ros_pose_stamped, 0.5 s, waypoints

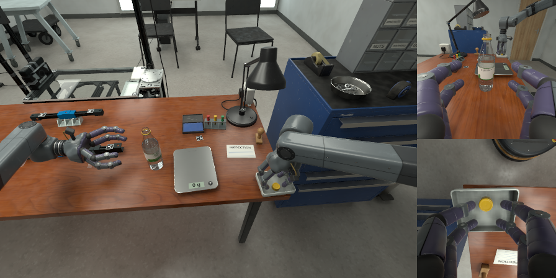R 528 -298 26, 0 0 -100, -6 100 0, 49, tips 22 -30 176, 22 38 176, -22 30 176, -22 -30 176. L 653 295 137, 4 -100 -9, -100 -4 0, 100, tips 22 60 176, 22 -60 175, -22 -60 176, -22 60 176. Camera 131 -6 696, 69 -5 -72, -8 -100 0
right_pose: {position: {x: 0.5280, y: -0.2983, z: 0.0264}, orientation: {x: 0.028, y: -1.000, z: 0.000, w: 0.002}}
right_gripper: {position: 0.0489}
right_thumb: {thumb_x: 0.0224, thumb_y: -0.0303, thumb_z: 0.1757}
right_index: {index_x: 0.0221, index_y: 0.0378, index_z: 0.1764}
right_middle: {middle_x: -0.0221, middle_y: 0.0298, middle_z: 0.1757}
right_ring: {ring_x: -0.0221, ring_y: -0.0298, ring_z: 0.1758}
left_pose: {position: {x: 0.6527, y: 0.2949, z: 0.1369}, orientation: {x: 0.531, y: -0.511, z: 0.487, w: 0.468}}
left_gripper: {position: 0.1005}
left_thumb: {thumb_x: 0.0225, thumb_y: 0.0599, thumb_z: 0.1757}
left_index: {index_x: 0.0221, index_y: -0.0598, index_z: 0.1755}
left_middle: {middle_x: -0.0221, middle_y: -0.0597, middle_z: 0.1758}
left_ring: {ring_x: -0.0221, ring_y: 0.0598, ring_z: 0.1761}

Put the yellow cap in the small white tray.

right_pose: {position: {x: 0.5284, y: -0.2983, z: 0.0940}, orientation: {x: 0.028, y: -1.000, z: -0.003, w: 0.000}}
right_gripper: {position: 0.0418}
right_thumb: {thumb_x: 0.0225, thumb_y: -0.0312, thumb_z: 0.1757}
right_index: {index_x: 0.0221, index_y: 0.0305, index_z: 0.1755}
right_middle: {middle_x: -0.0221, middle_y: 0.0301, middle_z: 0.1758}
right_ring: {ring_x: -0.0221, ring_y: -0.0300, ring_z: 0.1758}
left_pose: {position: {x: 0.6526, y: 0.2952, z: 0.1371}, orientation: {x: 0.537, y: -0.510, z: 0.483, w: 0.466}}
left_gripper: {position: 0.1007}
left_thumb: {thumb_x: 0.0225, thumb_y: 0.0598, thumb_z: 0.1757}
left_index: {index_x: 0.0221, index_y: -0.0601, index_z: 0.1754}
left_middle: {middle_x: -0.0221, middle_y: -0.0600, middle_z: 0.1756}
left_ring: {ring_x: -0.0221, ring_y: 0.0600, ring_z: 0.1753}
